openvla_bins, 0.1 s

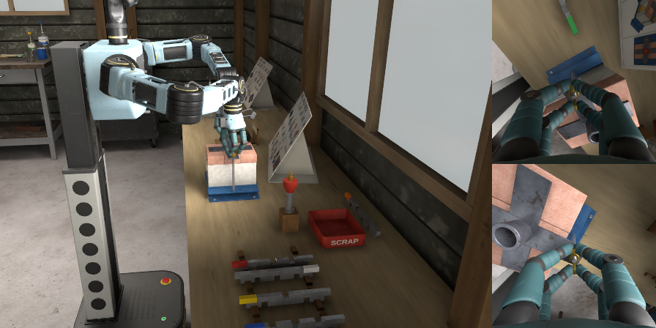R -43 -46 1464, 0 93 37, 58 30 -76, 0, tips 19 -8 131, 19 7 130, -19 8 131, -19 -7 130. L -69 -110 1625, 1 93 37, 94 12 -32, 0, tips 18 4 130, 19 -11 130, -19 -5 130, -19 10 130. Base. Camera 677, 0 -93 -37

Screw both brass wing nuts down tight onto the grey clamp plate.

128 128 129 128 136 133 0 128 128 128 128 128 128 128 128 128 128 128 128 128 128 128 128 137 132 0 128 128 128 128 128 128 128 128 128 128 128 128 128 128 128
